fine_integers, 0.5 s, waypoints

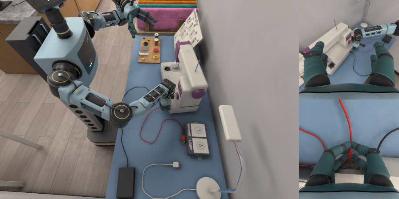R 523 -155 40, -3 -1 -100, -17 99 0, 0, tips 19 -1 129, 19 8 130, -19 12 131, -19 -10 130. L 412 87 450, 58 -65 -50, -76 -65 -2, 112, tips 19 66 131, 19 -66 131, -19 -66 131, -19 66 131. Base. Camera 430 -621 867, 0 54 -84, 100 -3 -2
52282,-15463,4047,2599,-31035,56,0,1895,-97,12923,1857,803,12986,-1857,1233,13052,-1857,-1046,12987,41194,8723,44952,21921,-10220,12870,11170,1857,6611,13104,1857,-6615,13100,-1857,-6616,13100,-1857,6615,13101,0,0,0

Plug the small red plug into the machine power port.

52282,-15463,4047,2583,-31124,30,0,1878,3047,10262,1857,-3713,8577,-1857,-3512,8563,-1857,3511,8628,41594,8712,44752,21944,-10211,12819,11170,1857,6612,13103,1857,-6616,13100,-1857,-6616,13100,-1857,6615,13100,98,-45,7
